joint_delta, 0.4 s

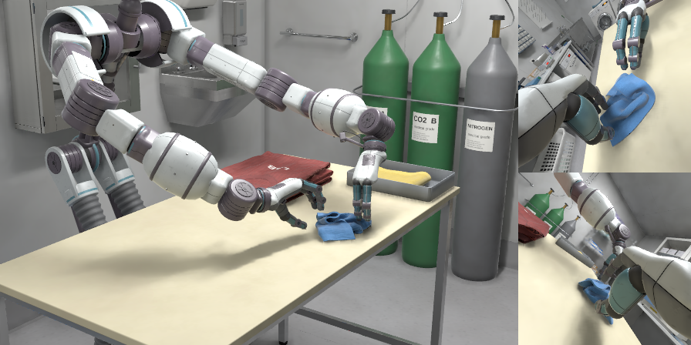R joints 101 38 -111 66 23 41 47, 871 -102 62, 33 59 -73, 18 72 67, 46, tips 21 25 153, 30 91 154, 6 92 154. L joints 92 10 -55 35 83 -64 -59, 968 36 52, 4 0 -100, -36 93 -1, 43, tips 21 -26 154, 30 -90 155, 6 -90 155. Torso joints 471. Base. Camera 1875 -1728 764, -56 78 -29, 81 58 0

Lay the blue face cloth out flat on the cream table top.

R498491505497500493499501t500500500i500500500m500500500 L496499501498499503497501t500500500i500500500m500500500
